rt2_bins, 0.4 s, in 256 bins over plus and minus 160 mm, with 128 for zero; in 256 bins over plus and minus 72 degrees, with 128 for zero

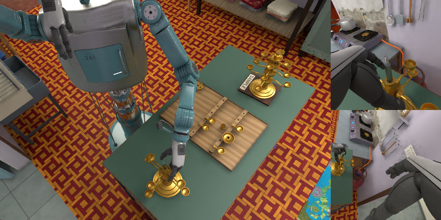R 287 -30 1455, 0 0 -100, 100 0 0, 96, tips 15 -12 123, 21 106 124, 4 106 125. L 587 200 1021, 10 -53 -84, -99 -17 -1, 54, tips 15 0 124, 15 -94 125, 6 -43 74. Base. Camera 909 209 1939, -54 3 -84, 15 99 -7

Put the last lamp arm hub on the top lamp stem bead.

0 128 128 128 128 128 128 0 128 128 128 128 128 128 128 128 128 121 143 148 128 128 131 112 128 128 128 128 128 128 128 128 128 128 128 128
